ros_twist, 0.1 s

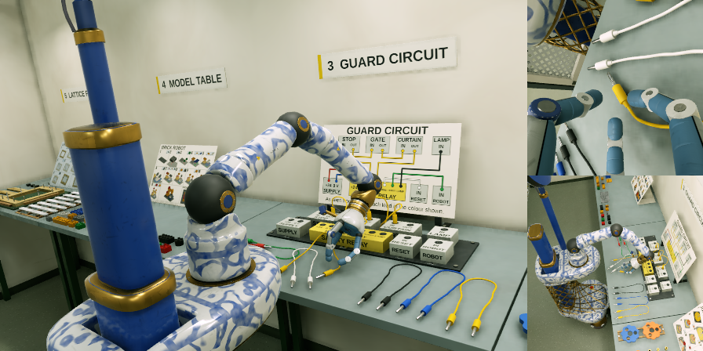R 419 -74 785, -76 11 -64, 63 -9 -77, 32, tips 0 -24 146, 20 12 146, -21 12 147. Base. Camera -553 -697 1322, 73 64 -24, 63 -77 -12

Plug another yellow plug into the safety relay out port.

twist: {linear: {x: -0.055, y: 0.003, z: -0.036}, angular: {x: -0.01, y: 0.00, z: -0.52}}
gripper: {position: 0.032}
thumb: {thumb_x: 0.000, thumb_y: 0.000, thumb_z: 0.000}
index: {index_x: 0.000, index_y: 0.000, index_z: 0.000}
middle: {middle_x: 0.000, middle_y: 0.000, middle_z: 0.000}
cmd_vel: {linear: {x: 0.000, y: 0.000}, angular: {z: 0.00}}
